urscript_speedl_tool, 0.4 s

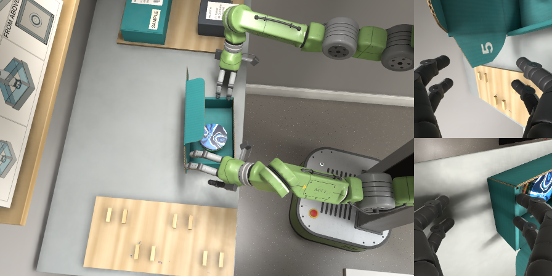R 62 1227 631, -12 88 -45, -19 -47 -86, 90, tips 18 -53 147, 18 53 146, -18 53 147, -18 -53 147. L -14 1083 298, -73 63 26, 59 77 -22, 90, tips 19 53 146, 18 -53 146, -18 -53 146, -18 52 147. Base. Camera 1287, 0 94 34, 100 0 0

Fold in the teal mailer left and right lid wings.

speedl(in_tool([-0.001, 0.001, 0.001, 0.00, 0.00, 0.00]), a=5) # right
rq_move(104) # right
set_thumb([0.000, 0.000, 0.000]) # right
set_index([0.000, 0.000, 0.000]) # right
set_middle([0.000, 0.000, 0.000]) # right
set_ring([0.000, 0.000, 0.000]) # right
speedl(in_tool([-0.106, -0.092, 0.123, -0.01, 0.24, 0.19]), a=5) # left
rq_move(72) # left
set_thumb([0.000, 0.000, 0.000]) # left
set_index([0.000, 0.000, 0.000]) # left
set_middle([0.000, 0.000, 0.000]) # left
set_ring([0.000, 0.000, 0.000]) # left
set_base([0.000, 0.000, 0.000])
